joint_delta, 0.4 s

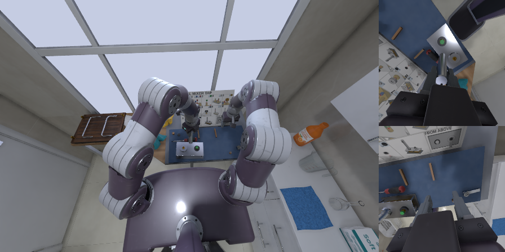R joints 16 27 46 75 0 31 -15, 456 -300 200, 1 0 -100, -1 -100 0, 52. L joints -36 36 16 97 0 31 -107, 392 -50 243, 0 0 -100, -60 80 0, 28. Torso joints 930. Base. Camera 13 -8 923, 53 -4 -84, -9 -100 0

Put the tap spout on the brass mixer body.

L437485506509501499225490 B500500500
